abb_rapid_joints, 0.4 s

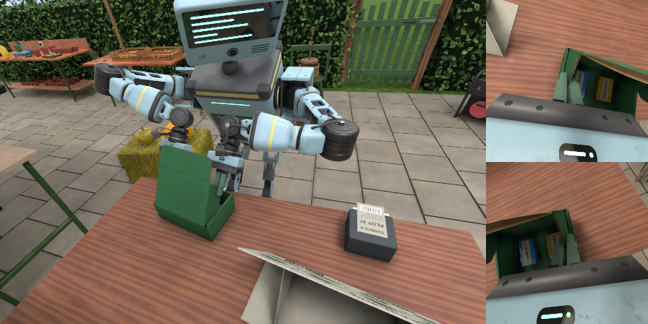R joints 148 29 -116 131 -116 78 -63, 482 -125 144, 61 -10 -79, -18 -98 -2, 3. L joints 119 34 -87 125 54 -88 85, 513 86 148, 61 -9 -79, -11 -99 3, 4. Torso joints 367. Base. Camera 944 380 657, -72 -33 -62, -35 93 -9
T_ROB_R: MoveAbsJ [147.9,28.8,-116.4,131.1,-116.2,78.5,-62.9], vmax, fine, tool0;
T_ROB_R: g_MoveTo 3.1;
T_ROB_L: MoveAbsJ [119.4,33.8,-86.7,125.0,54.0,-87.6,85.1], vmax, fine, tool0;
T_ROB_L: g_MoveTo 3.8;
Set_torso [366.8];
Set_base [0.0,0.0,0.0];

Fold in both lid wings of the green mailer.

T_ROB_R: MoveAbsJ [141.1,21.3,-126.4,135.3,-141.1,89.7,-44.8], vmax, fine, tool0;
T_ROB_R: g_MoveTo 4.7;
T_ROB_L: MoveAbsJ [112.0,35.6,-96.7,131.3,23.2,-85.5,95.6], vmax, fine, tool0;
T_ROB_L: g_MoveTo 5.5;
Set_base [-0.1,0.0,0.0];
